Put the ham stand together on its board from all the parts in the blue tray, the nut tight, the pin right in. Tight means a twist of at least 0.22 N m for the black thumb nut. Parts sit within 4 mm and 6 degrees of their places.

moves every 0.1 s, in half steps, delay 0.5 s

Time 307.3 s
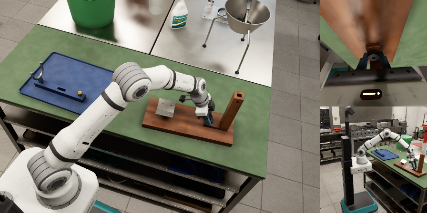C553 R586766436545588487528500596034e498663397

hold
hold
hold
hold
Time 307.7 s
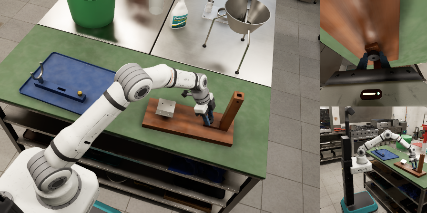C553 R586766436541588478546500589034e499666400

R500500500500498500514
hold
hold
hold
R499498499
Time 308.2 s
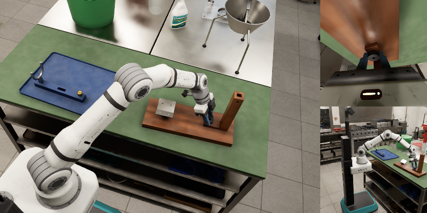C553 R586766436542588478546500589034e499666400

R490478504
R477450511
R459420520501502499500
R440404527504504499500
R419408531509514497503
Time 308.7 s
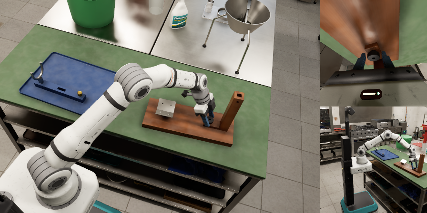C553 R586767436542588478546500589048e499666400

R400424532514526495506
R386450531519536493500
R379472530524544491504
R376486527526548489500
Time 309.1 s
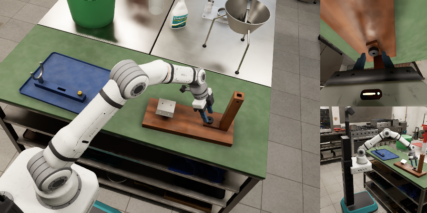C553 R582758438542588478546500589048e494661399

R376492524526548489503
R376494524526548489500
R378494526527548491504
R376494527527548491500
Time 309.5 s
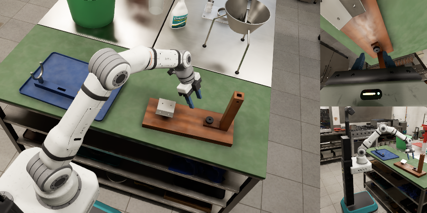C553 R566743444542588480556492582054e480648396

R378494526527548491504
R378494526527550491500
R378492526527550491503
R376494527527548491500
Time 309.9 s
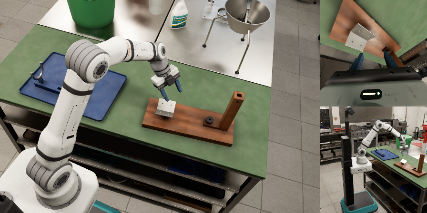C553 R538740449543588482580472553061e466641394

R376494527526548489504
R378494526526548489500
R378492526527548491503
R378492526527548491500
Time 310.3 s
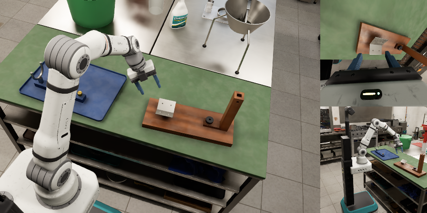C553 R513738454544588484589458518069e454636392

R378494526527550491504
R376494527527550491500
R376494527527548491504
R376494524526548489500
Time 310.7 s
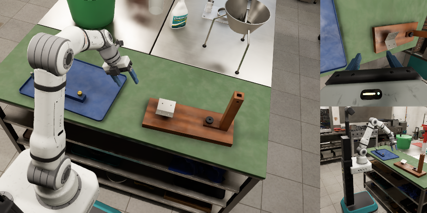C553 R491737458546588486586452484076e444634391

R378494526526548489503
R378494526526548489500
R378492526527548491504
R376494524527548491500
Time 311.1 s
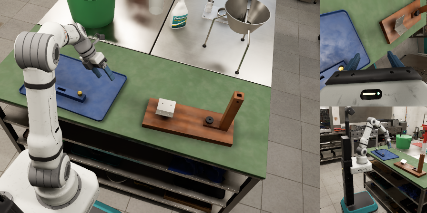C553 R463735464548587487568453443083e435634393

R376494524527548491503
R378494526526548489500
R379492524526548489504
R381496523526548489500
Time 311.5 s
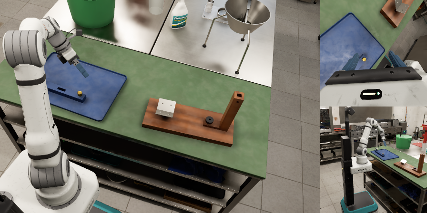C553 R439733469551585486541462417090e425637397

R382504521526546489500
R402526519521538491500
R429552515516528493500
R463562508509516497500
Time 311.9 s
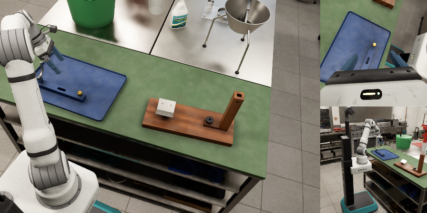C553 R413732473552584485507478403097e414643404

R484554504
R496532501501502501500
R500514500
hold
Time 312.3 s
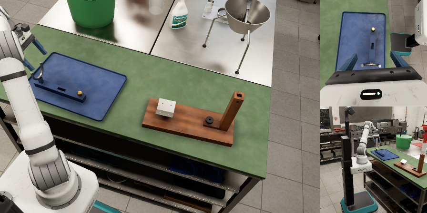C553 R390733477553583483476496403101e402652411

hold
R500498500500500500496
R501502501
R501506504
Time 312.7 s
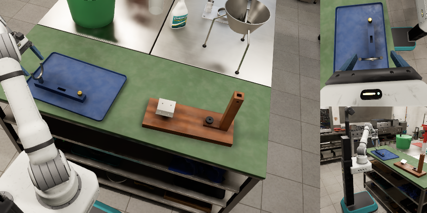C553 R385743479553583482468500405101e397658415

R503508506
R504508507
R504508507
R503508509
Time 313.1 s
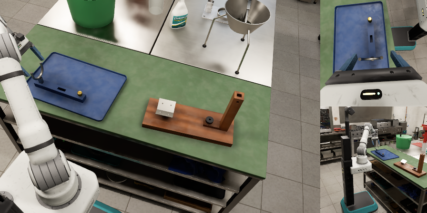C553 R385744479553583482468500405101e397658415

R503508509
R501510504500502500500
R501512501
R500512500
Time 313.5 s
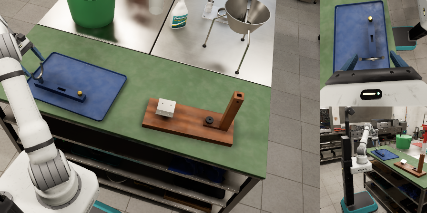C553 R386745480553583482468500405097e397659416

R501512499
R501512499
R500512500
R499510501
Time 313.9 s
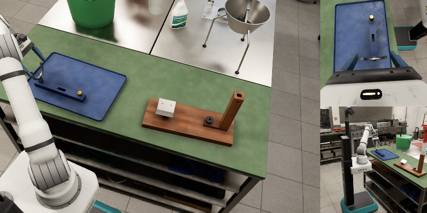C553 R386747481553583482468500405097e397661418

R500512500
R500512500
R500512500
R500510500
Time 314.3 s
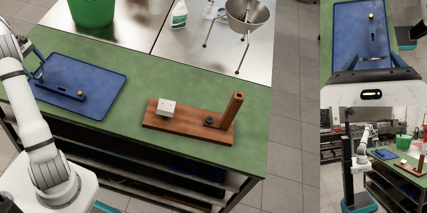C553 R386749481553583481467500406097e397662418

R499508499
hold
R500500500
hold
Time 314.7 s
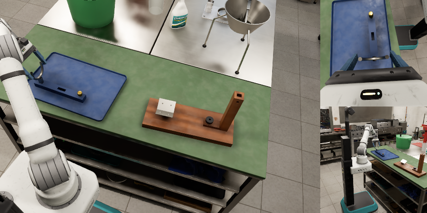C553 R386752481553583482467500406097e397663419

hold
hold
R500500500500500500460
R500500500500500500460
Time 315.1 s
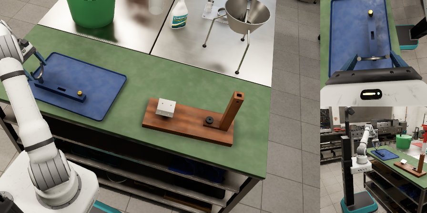C553 R386754481553583481467500406097e396663419

R500500500500500500460
R500500500500500500460
R500498500500500500460
R500498500500500500490
R500498500500500500490
R500494500500500500490
R501478499
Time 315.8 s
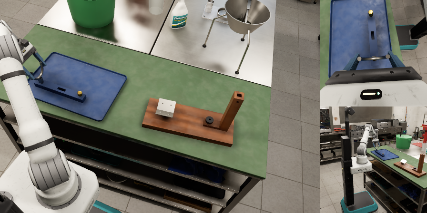C553 R386754481553583481467500406083e396663419

R500450497
R507420496
R520394495
R545390490500498500500
R577404482
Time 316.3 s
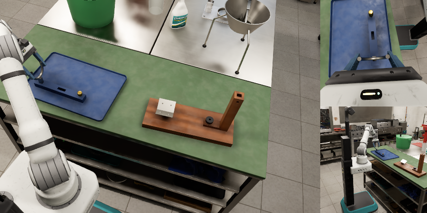C553 R386753481553583481467500406082e396663419

R601428475
R617450471500498500500
R621464470
R624468470500498497500
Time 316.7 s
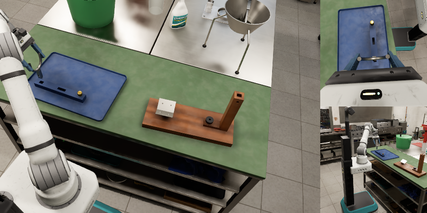C553 R388739481553583482467500405082e399657415

R624468470500498497500
R624468470500496500500
R625468469
R625468472500498500500
